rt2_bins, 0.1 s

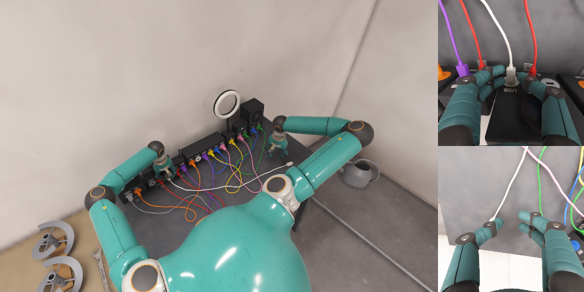R 335 -504 106, 7 -11 -99, 93 36 3, 24, tips 0 -21 145, 12 20 147, -12 20 147. L 575 1 67, 11 -5 -99, 1 100 -5, 19, tips 0 18 145, 12 -18 146, -12 -18 146. Base. Camera -178 130 994, 60 -35 -72, -56 -83 -6

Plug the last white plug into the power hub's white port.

0 122 116 123 128 127 102 202 128 128 128 128 128 128 128 128 128 122 137 134 129 128 130 193 128 130 128 128 126 128 128 127 128 128 128 128
